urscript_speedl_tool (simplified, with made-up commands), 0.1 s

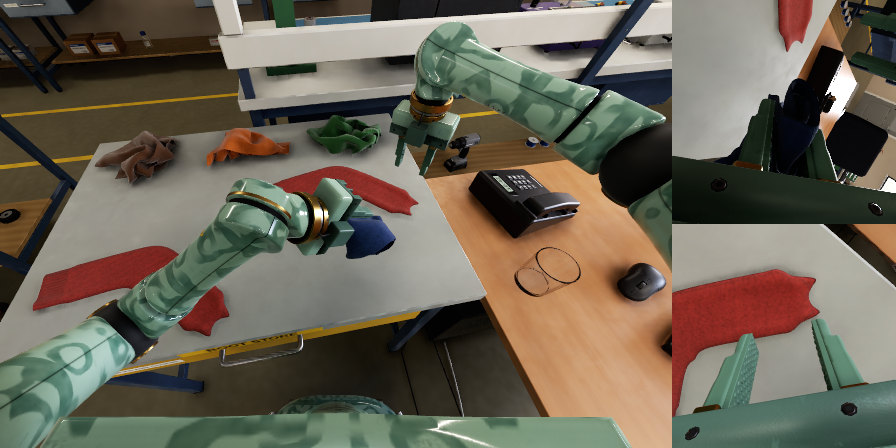R 164 377 430, 0 100 0, 85 0 -52, 46. L 44 362 271, 64 62 46, 51 -79 35, 17. Base. Head 0 54. Camera 1297, 0 81 58, 100 0 0

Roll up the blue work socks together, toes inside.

right: speedl(in_tool([0.000, 0.000, 0.000, 0.00, 0.00, 0.00]), a=5)
right: rq_move(149)
left: speedl(in_tool([0.000, 0.000, 0.000, 0.00, 0.00, 0.00]), a=5)
left: rq_move(229)
set_base([0.000, 0.000, 0.00])
set_head([0.00, 0.00])
